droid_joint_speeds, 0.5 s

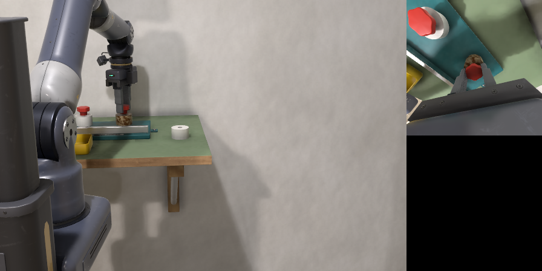R joints 4 48 59 0 74 103, 623 -39 68, 0 0 -100, 96 -30 0, 34. Torso joints 451. Camera -867 -366 406, 96 5 -27, 6 -100 0

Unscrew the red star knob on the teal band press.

[0.01, 0.00, 0.00, 0.01, 0.00, -2.21, 1.00, 0.000]
